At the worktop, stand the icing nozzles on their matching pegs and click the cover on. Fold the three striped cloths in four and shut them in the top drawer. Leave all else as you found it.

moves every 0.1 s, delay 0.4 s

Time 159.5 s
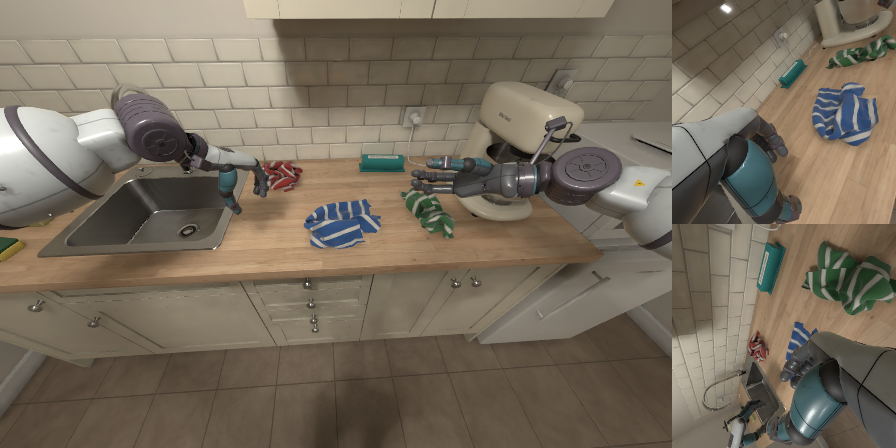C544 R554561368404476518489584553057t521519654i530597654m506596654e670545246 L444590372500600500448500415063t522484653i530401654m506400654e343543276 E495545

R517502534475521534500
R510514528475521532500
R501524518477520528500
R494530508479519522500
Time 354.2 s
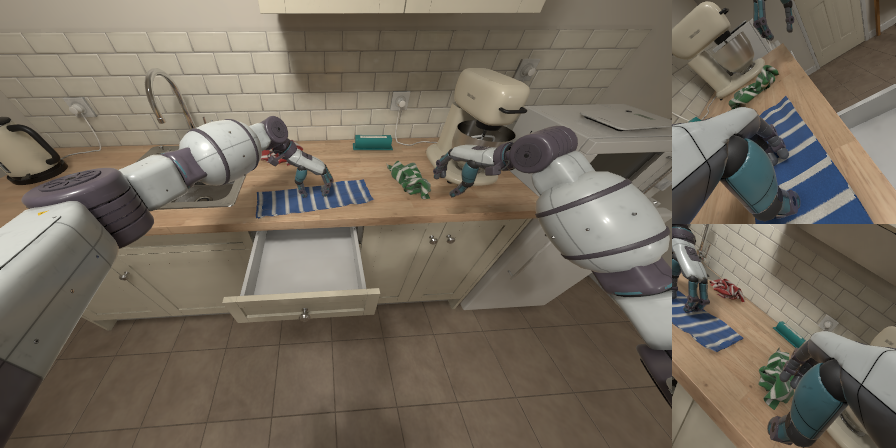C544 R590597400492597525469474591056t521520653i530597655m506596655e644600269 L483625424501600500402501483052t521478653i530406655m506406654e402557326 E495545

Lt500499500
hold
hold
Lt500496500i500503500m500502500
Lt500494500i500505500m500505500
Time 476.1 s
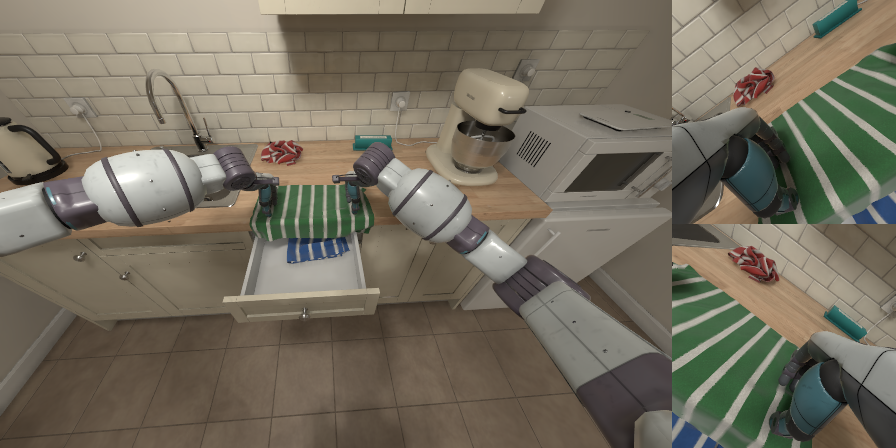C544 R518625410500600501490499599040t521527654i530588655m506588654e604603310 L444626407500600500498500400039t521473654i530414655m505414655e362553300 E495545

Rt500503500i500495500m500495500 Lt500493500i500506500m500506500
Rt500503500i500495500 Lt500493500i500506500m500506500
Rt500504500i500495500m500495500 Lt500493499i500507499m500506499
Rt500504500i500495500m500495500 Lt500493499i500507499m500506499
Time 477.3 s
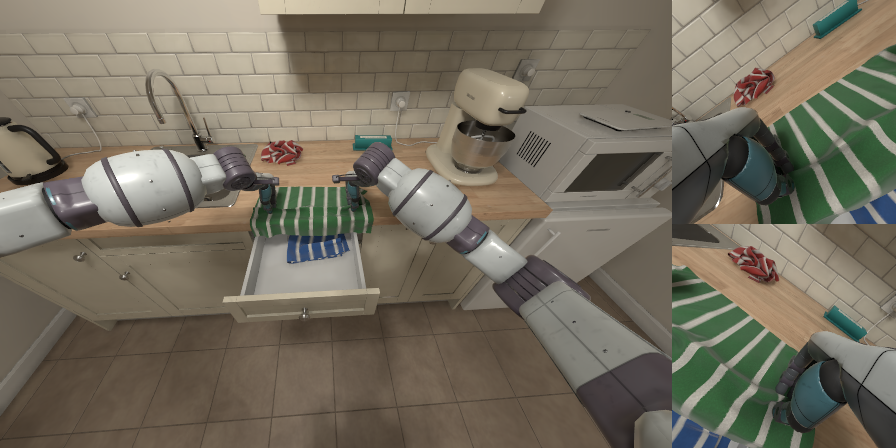C544 R518625411500600501490499599011t521540654i529572655m506571655e604602310 L444626407500600500498500400001t521456654i530435655m505435655e362553300 E495545

Rt501507498i500497499m500499499 Lt502481493i499513495m501506496
Rt501512497i500493498m500499498 Lm500505497
Rt502517495i500490497m500499498
Rt502517495i500491497m500497498
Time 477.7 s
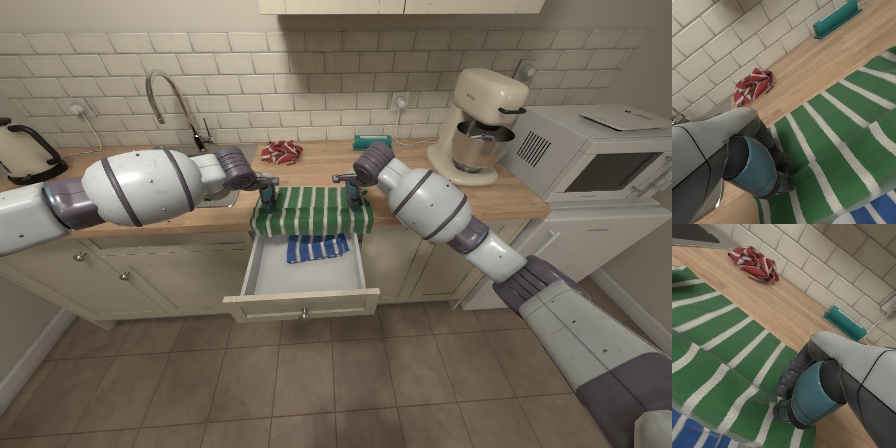C544 R518625410500600500490500599004t521542654i529569654m506564655e604602310 L444626407500600500498500400000t521454655i530437655m506439655e362553300 E495545

hold
hold
hold
hold
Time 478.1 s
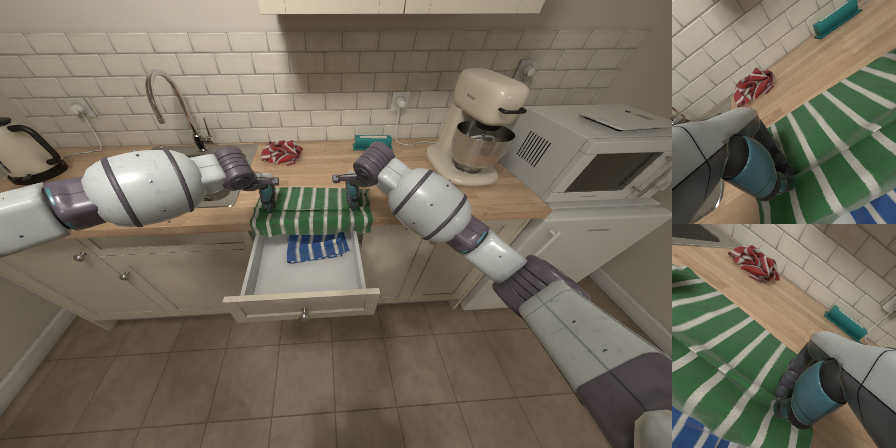C544 R518625410500600500490500599000t521546653i530565653m506563653e604602310 L444626407500600501498501400000t521454654i529438654m505440654e362553300 E495545

hold
hold
hold
hold
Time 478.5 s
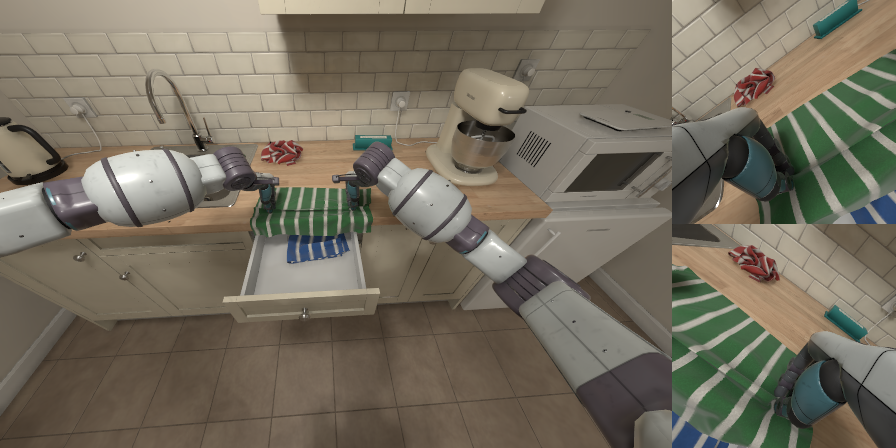C544 R518625410500600500490500599000t522547653i530565654m505563653e604602310 L444626407500600501498501400000t521454654i529438654m505440654e362553300 E495545

hold
hold
hold
hold
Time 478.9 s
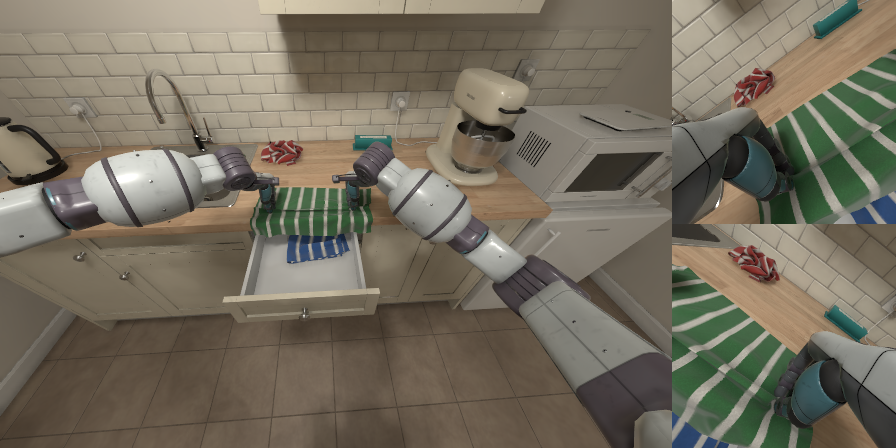C544 R518625410500600500490500599000t522547653i530565654m505563653e604602310 L444626407500600501498501400000t521454654i529438654m505440654e362553300 E495545

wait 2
R501502501 L499502501
R501500501 L499500501
R500497501 L500497500
R500495500 L500495500
R500493500 L500493500
R501493500 L500493500
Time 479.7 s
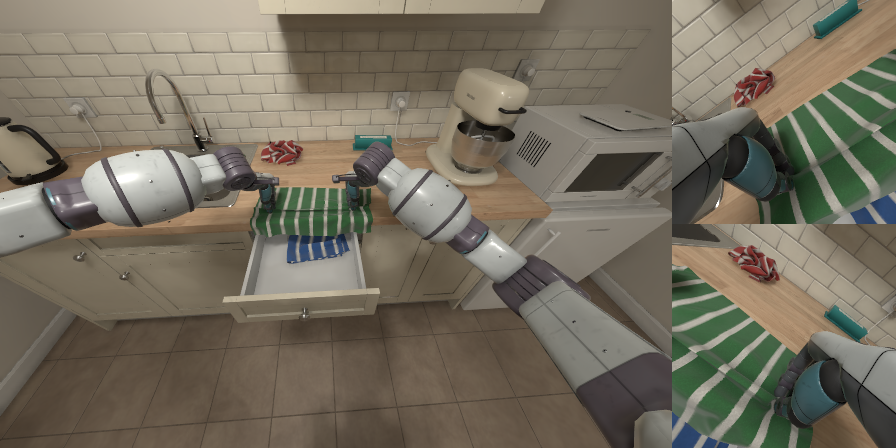C544 R518625410500600500490500599000t522547653i530565654m505563653e604602310 L444626407500600500498500400000t521454654i529438654m505440654e362553300 E495545

R500493500 L500493500
R500493500 L500494500499500501500
R500493500 L500494500
R500493500 L500493500
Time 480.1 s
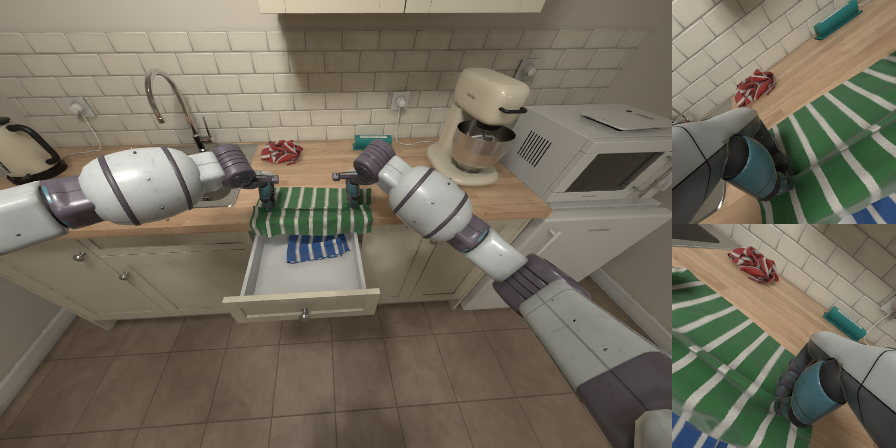C544 R518623410500600500490500599000t522547653i530565654m505563653e604602310 L444624407500600501498501400000t521454654i529438654m505440654e361552299 E495545

R500494500 L500494500
R500495500 L500494500
R500497500 L500496500e500494501
R500498500 L499497500
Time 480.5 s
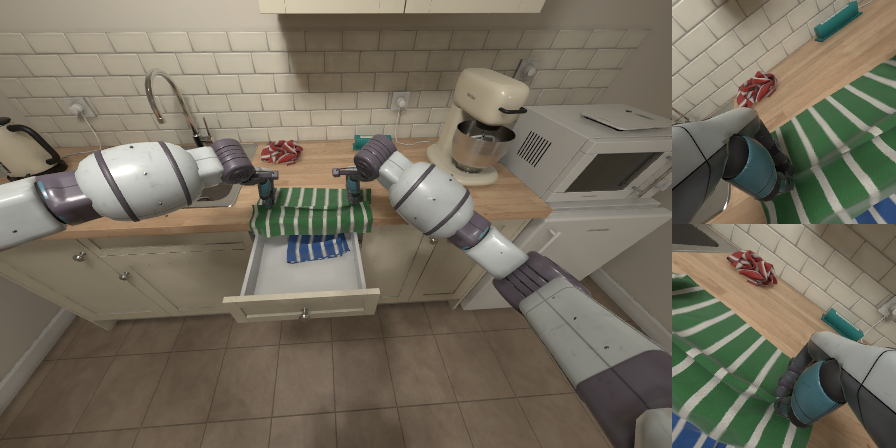C544 R518620410500600500490500599000t522547653i530565654m505563653e604600311 L444621407499600500498500400000t520454654i529438654m505440654e361550300 E495545

R500498500
L500501500
hold
L500500500
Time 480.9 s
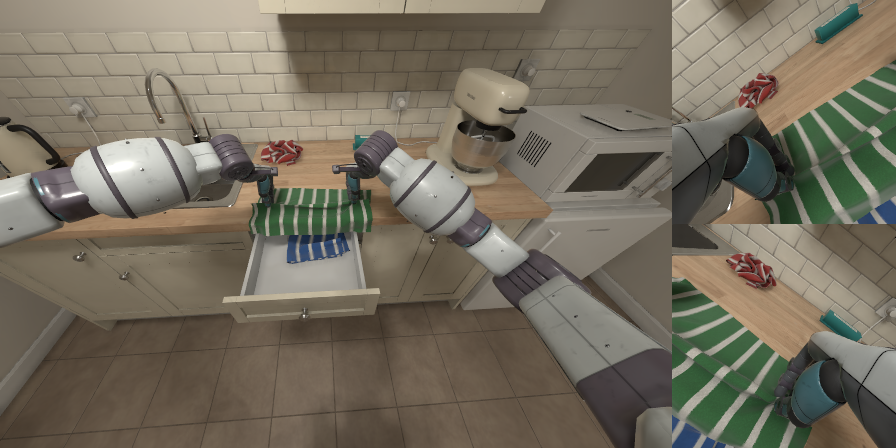C544 R518618410500600500490500599000t522547653i530565654m505563653e604600312 L444618407499600500498500400000t520454654i529438654m505440654e361548300 E495545

hold
hold
R500501500
hold
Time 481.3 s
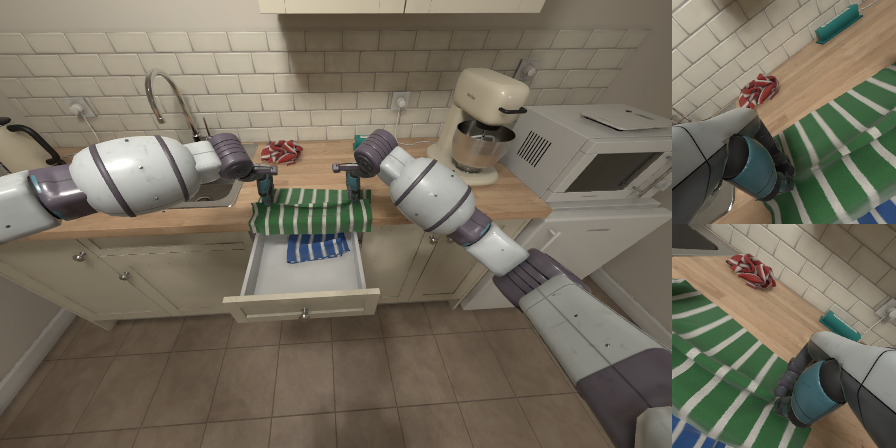C544 R518617410500600500490500599000t522547653i530565654m505563653e603600312 L444618407499600500498500400000t520454654i529438654m505440654e361548300 E495545

R500501499
hold
hold
hold
hold
